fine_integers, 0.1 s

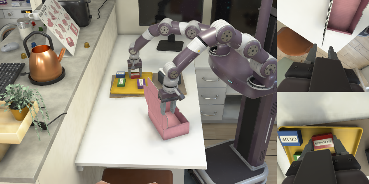R 462 -550 36, -4 -16 -99, -96 28 0, 64. L 540 149 229, 9 -1 -100, -100 0 -9, 40. Base. Camera 1055 1250 1164, -27 -79 -56, -93 35 -5
46204,-54962,3610,18083,-24016,1565,6386,54032,14895,22910,-21791,21835,-1053,4031,0,0,0

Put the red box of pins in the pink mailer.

46127,-54934,3536,18078,-24023,1570,5387,54056,14870,22878,-21792,21837,-1038,4031,-4,0,-1
